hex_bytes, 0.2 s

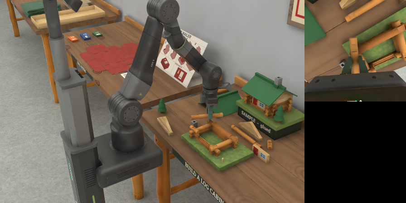R 229 932 1460, 0 100 0, 9 0 -100, 19. Base. Camera 1036, -2 50 87, 100 4 0

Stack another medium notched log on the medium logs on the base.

72E8A98137F78094A4FFF800800800
